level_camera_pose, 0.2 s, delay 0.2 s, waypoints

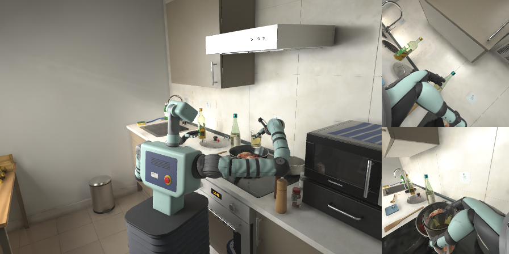R 377 483 1518, -64 64 43, 56 1 83, 58, tips 11 3 105, 17 75 107, 4 73 105. L 12 526 1771, 96 -16 -23, -22 7 -97, 81, tips 13 10 103, 18 -89 104, 3 -89 105. Base. Camera 741, -1 26 97, 100 5 0
R594621629436564543556501583058t500500500i500500500m500500500 L503631693596484477478507403081t500500500i500500500m500500500 B500500500

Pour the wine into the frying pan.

R594622633436564542556501583043t503524498i500493500m500487498 L503631693596483477478507403081 B500499500
